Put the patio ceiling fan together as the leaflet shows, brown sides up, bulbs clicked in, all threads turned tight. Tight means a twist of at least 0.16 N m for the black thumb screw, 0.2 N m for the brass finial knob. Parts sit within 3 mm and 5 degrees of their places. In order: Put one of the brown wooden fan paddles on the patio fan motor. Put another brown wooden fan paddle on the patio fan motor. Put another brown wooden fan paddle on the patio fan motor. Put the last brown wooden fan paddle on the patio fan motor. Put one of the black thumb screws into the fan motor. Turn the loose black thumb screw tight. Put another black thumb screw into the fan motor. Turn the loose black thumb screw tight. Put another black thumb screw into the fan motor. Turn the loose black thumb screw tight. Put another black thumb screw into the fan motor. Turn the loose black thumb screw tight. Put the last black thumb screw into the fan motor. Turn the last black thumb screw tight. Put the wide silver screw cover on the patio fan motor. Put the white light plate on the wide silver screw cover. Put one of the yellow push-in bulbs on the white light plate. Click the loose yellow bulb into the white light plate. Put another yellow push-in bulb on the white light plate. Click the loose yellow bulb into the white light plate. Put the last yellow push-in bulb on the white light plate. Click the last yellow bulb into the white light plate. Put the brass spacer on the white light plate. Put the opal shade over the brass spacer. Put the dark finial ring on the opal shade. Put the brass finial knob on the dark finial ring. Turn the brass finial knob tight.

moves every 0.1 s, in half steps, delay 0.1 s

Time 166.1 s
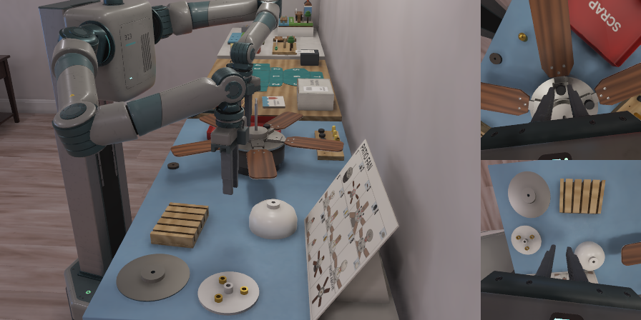C525 R496643515500600500532500595028e414593498 L505657658499600500570500571033e531562734

L499498503500348500500e500518509
L498498501500348500500
L498500501500348500500e500518504
L498500501500350500500
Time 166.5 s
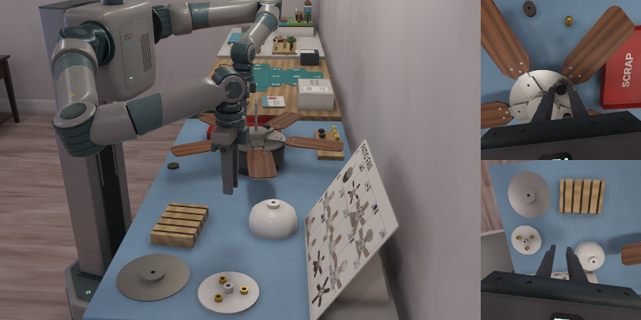C525 R496643515500600500532500595028e414593498 L506657659499600500492500600033e531564735

L499498503500350500500e499512503
L499498503500350500500
L499498503500348500500
L498500501499348498500e500522504
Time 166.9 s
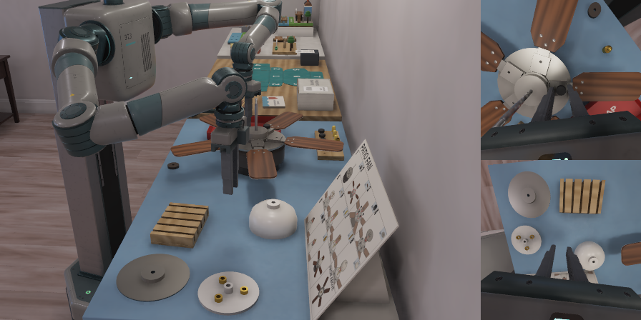C525 R496643515500600500532500595028e414593498 L506657659499600500420499560033e531567736

L498498501499348498500
L498500501500350500500e500514500
L499498503500350500500
L499498503500348500500
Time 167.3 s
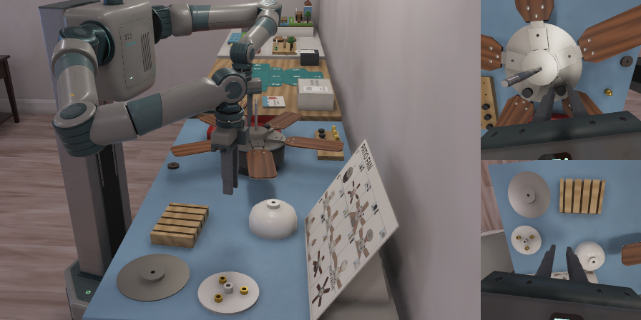C525 R496643515500600500532500595028e414593498 L506657658500600499402500479033e531570737

L497500504500348500500e500518500
L499498503500348500500
L499498503500350500500
L499498503500350500500e499518503
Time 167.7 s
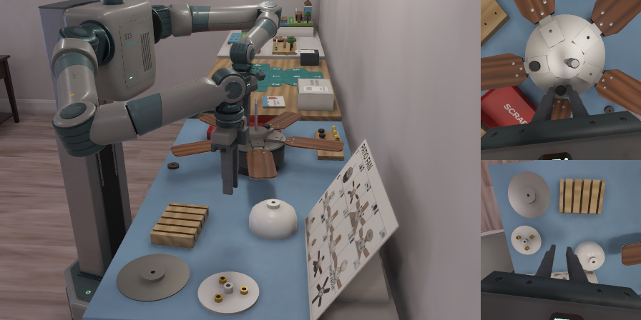C525 R496643515500600500532500595028e414593498 L506657658500600500452500412033e531572738

L498500501500350500500
L498500501500348500500e500514500
L498500501500350500500e498534505
L499498503500382500500e495542504
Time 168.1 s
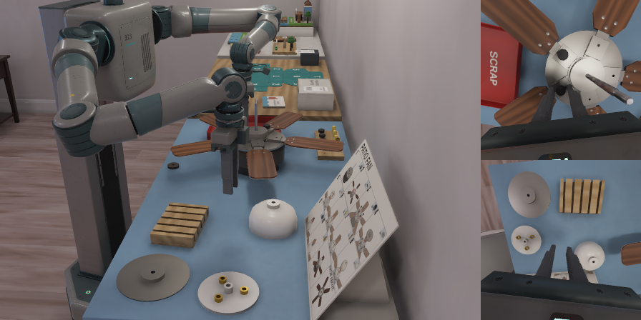C525 R496643515500600500532500595028e414593498 L506657659500600500534500406033e531576738

L497500504500430500467
L499498503500502500500
L498498501500570500500
L498498501500618500500
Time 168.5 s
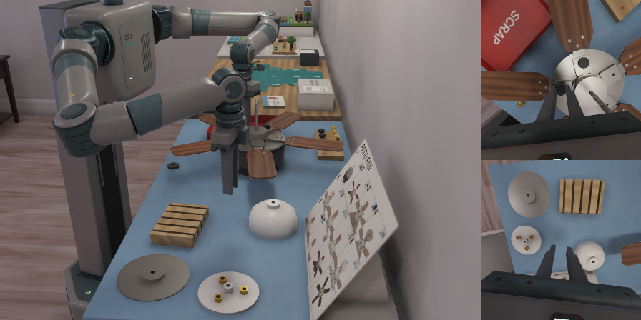C525 R496643515500600500532500595028e414593498 L505657659500600500574500432022e530581739

L498498501499640498500e502482495
L498498501499648498500
L498498501500650500500
L498498501500650500500e502482495
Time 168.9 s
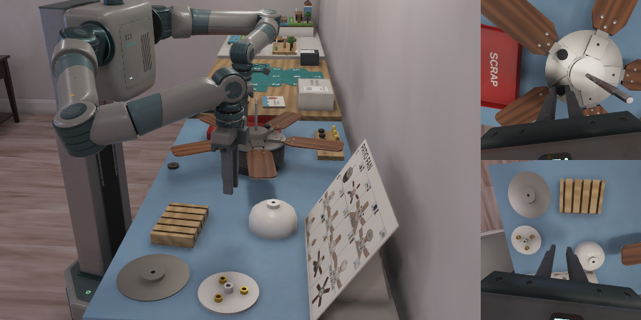C525 R496643515500600500532500595028e414593498 L505657659500600500512500401021e531578739

L498498501500650500500
L498498501500650500500
L498498501500652500500e502482499
L498498501500652500500
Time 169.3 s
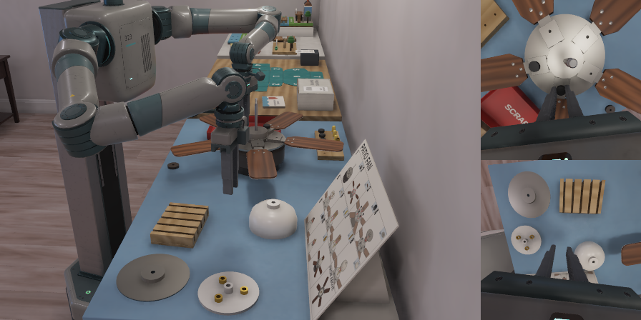C525 R496643515500600500532500595028e414594498 L505658659500600500433500425021e531576738

L498498501500652500500
L498498501500650500500e503482496
L498498501500650500500
L498498501500650500500e502478495
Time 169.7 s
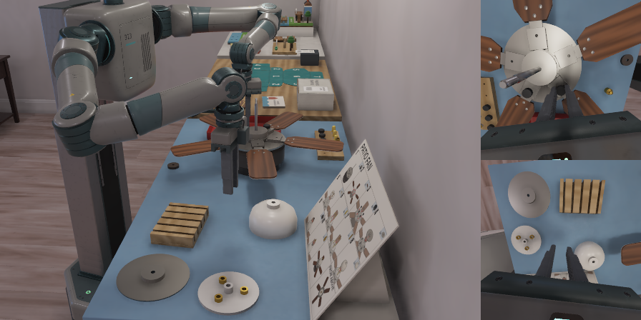C525 R496643515500600500532500595028e414593498 L505658659500600500400500501021e531573738

L498498501500650500500
L498498501500650500500
L498498501500652500500e501482493
L498498501500652500500
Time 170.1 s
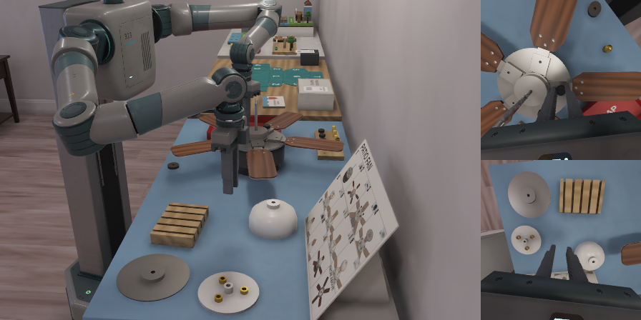C525 R496643515500600500532500595028e414593498 L505658659500600500435500576021e531570737

L498498501500652500500
L498498501500650500500e500482491
L498498501500650500500
L498498501500650500500
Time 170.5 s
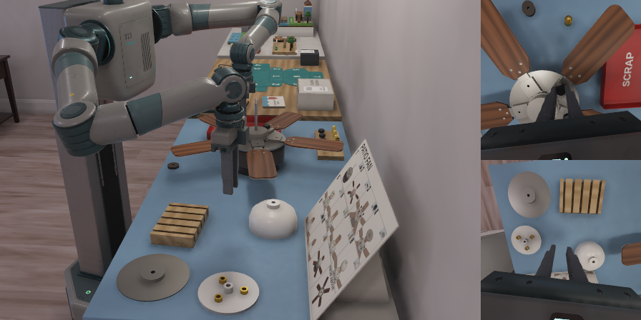C525 R496643515500600500532500595028e414593498 L505658659500600500514500599021e531567736

L498498501500652500500e500486491
L498498501500652500500
L498496501500650500500e501480493
L498496501500650500500
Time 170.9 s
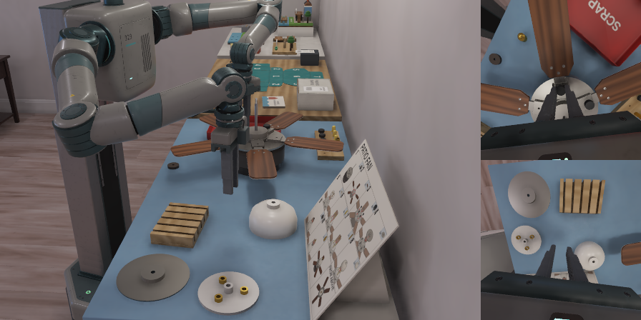C525 R496643515500600500532500595028e414593498 L505658659500600500584500554021e531565735

L498496501500630500500
L498496501500586500500
hold
hold
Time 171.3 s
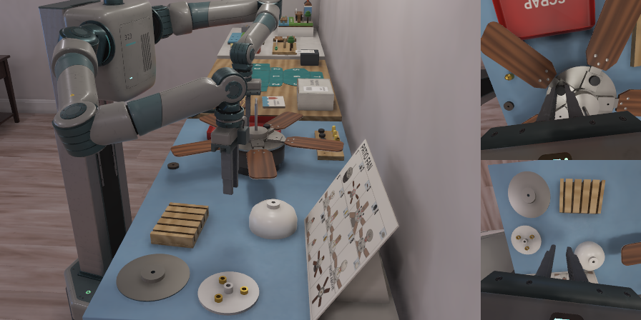C525 R496643515500600500532500595028e414593498 L505658659500600501599500484021e531563734

hold
hold
L498496501500452500512e500500500
L498496501500406500500
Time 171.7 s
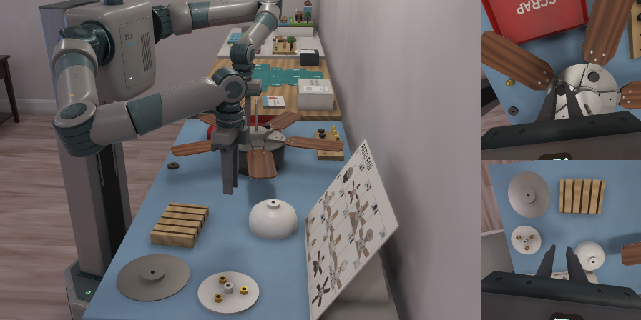C525 R496643515500600500532500595028e414593498 L505658659500600501597500478021e531563734

L499498503500368500500
L499500503500356500500e500518504
L499500503500352500500
L499500503500350500500e500514504
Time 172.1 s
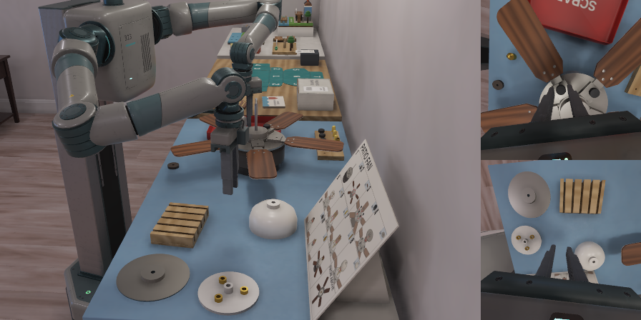C525 R495643515500600500532500595028e414593498 L505657658500600501593500537033e531564735

L499498503500348500500
L498498501500348500500
L498498501500350500500e500516504
L499500503500350500500
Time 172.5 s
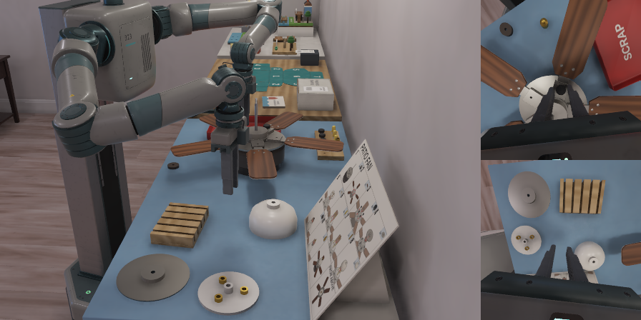C525 R496643515500600500532500595028e414594498 L506657658499600500533500594033e531567736

L499498503500350500500
L499500503500348500500e499520507
L498500501500348500500
L498498501499350498500e500516504
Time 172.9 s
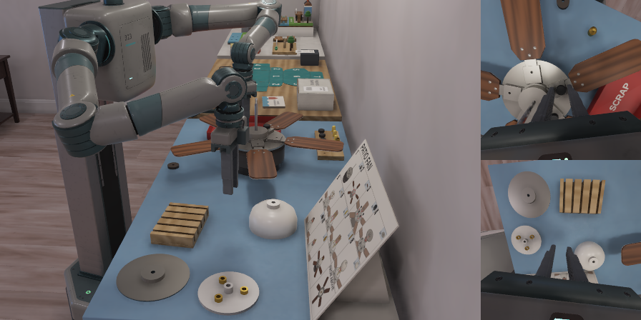C525 R496643515500600500532500595028e414593498 L505657659499600500451499587033e531570737

L499498503499350498500
L499498503500350500500e499512503
L499500503500348500500
L499498503500348500500
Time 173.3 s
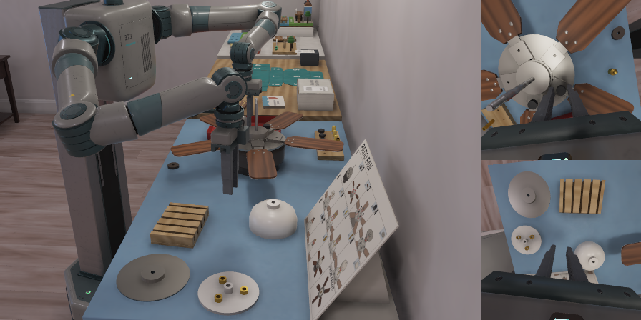C525 R496643515500600500532500595028e414593498 L506657658500600500402500520033e531572738

L498500501500350500500e500518504
L498498501500350500500
L498498501500350500500
L499498503500348500500e498518501
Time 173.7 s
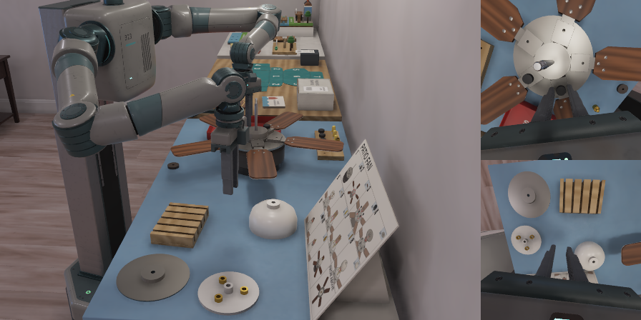C525 R496643515500600500532500595028e414593498 L506657658500600500420500440033e531575738

L499500503500348500500
L499500503500350500500
L498498501500350500500e498516496
L498498501502350499500
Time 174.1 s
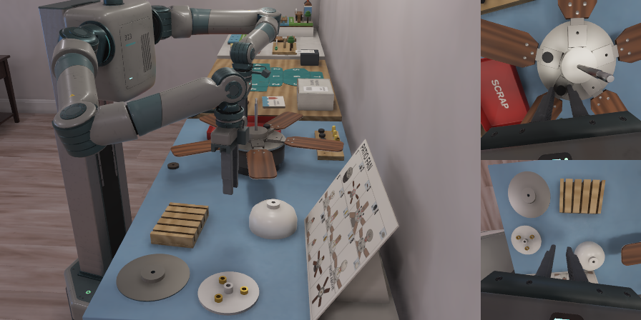C525 R496643515500600500532500595028e414593498 L506657659500600500493500400033e530578739

L498498501500350500500
L498500501500382500500
L497500504500430500467
L499498503500504500500e500498496
